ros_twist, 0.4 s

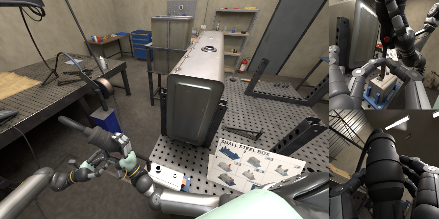R 484 92 432, 67 42 61, 1 -83 56, 66, tips 0 -42 145, 23 39 146, 0 41 146, -23 34 146. L 475 143 298, -6 -96 27, -98 10 14, 0, tips 0 10 144, 23 -91 138, 0 -4 146, -23 -91 138. Base. Head -20 41. Camera 136 -27 869, 70 -26 -66, -34 -94 0

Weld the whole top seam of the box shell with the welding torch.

right_twist: {linear: {x: 0.000, y: 0.006, z: -0.011}, angular: {x: 0.03, y: 0.00, z: -0.02}}
right_gripper: {position: 0.051}
right_thumb: {thumb_x: 0.000, thumb_y: 0.000, thumb_z: 0.000}
right_index: {index_x: 0.000, index_y: 0.000, index_z: 0.000}
right_middle: {middle_x: 0.000, middle_y: 0.000, middle_z: 0.000}
right_ring: {ring_x: 0.000, ring_y: 0.000, ring_z: 0.000}
left_twist: {linear: {x: -0.005, y: -0.027, z: -0.005}, angular: {x: 0.00, y: 0.00, z: 0.00}}
left_gripper: {position: 0.000}
left_thumb: {thumb_x: 0.000, thumb_y: 0.000, thumb_z: 0.000}
left_index: {index_x: 0.000, index_y: 0.000, index_z: 0.000}
left_middle: {middle_x: 0.000, middle_y: 0.000, middle_z: 0.000}
left_ring: {ring_x: 0.000, ring_y: 0.000, ring_z: 0.000}
cmd_vel: {linear: {x: 0.000, y: 0.000}, angular: {z: 0.000}}
head: {pan: 0.00, tilt: 0.00}
